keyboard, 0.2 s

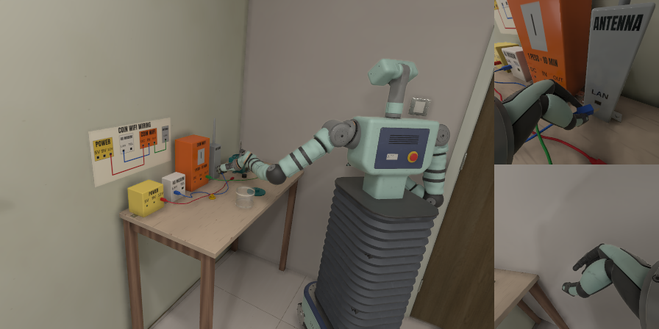R 624 500 1541, -76 50 42, 48 0 88, 17, tips 13 19 104, 13 60 105, 5 37 63. L -101 584 1488, -29 70 65, 92 0 40, 4, tips 13 -27 104, 13 -51 105, 5 -37 55. Base. Camera 641, 2 33 94, 100 -7 0

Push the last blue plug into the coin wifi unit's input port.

R> x1 L> a1 r21 s24 q7 x4 thumb 1 -3 -1 index 0 3 -1
